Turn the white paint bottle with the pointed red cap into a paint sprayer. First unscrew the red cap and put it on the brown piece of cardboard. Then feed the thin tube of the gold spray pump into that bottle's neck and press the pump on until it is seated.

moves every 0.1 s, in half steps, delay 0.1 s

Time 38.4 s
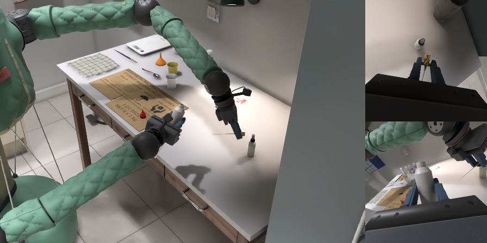C535 R497706546546511588585522453037e365728436 L552726546543588479491481402023e460651664

L480452538480506474500
L478454536480504474500
L478448529479504472500
L473446524479506472500
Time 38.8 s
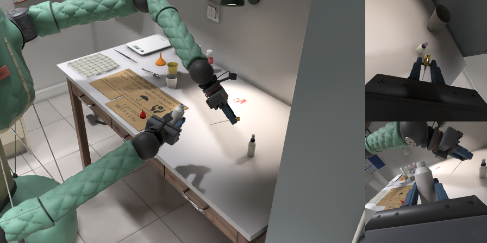C535 R497706546546511588586522453037e364727437 L547714555561570463480467407023e457646689

L470446519479506472500
L467442514479504472500
L466442512479504472500
L463440507479506472500
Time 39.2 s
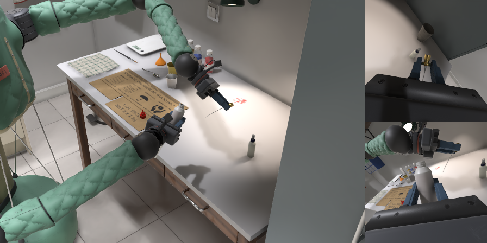C535 R497706546546511588586522453037e364727436 L540702559573548451469459414023e454653704

L462438502479506472500
L457434497479504472500
L454432494479504470500
L451432489477506469500
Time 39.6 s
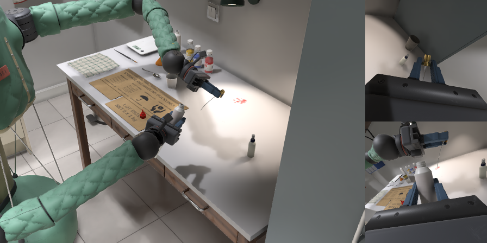C535 R497706546546511588585522453037e364727437 L532689559578524442457454423023e452664712

L450430487477506471500
L452432487479504472500e500556500
L450432487479504472500
L448432484479504472500
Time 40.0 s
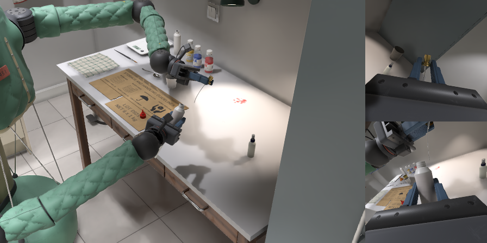C535 R497706546546511588585522453037e364728436 L521674556578497437443453432023e451676714

L452438487481504472500
L459464489485504477500
L468492489489502487500
L476512489494500492500
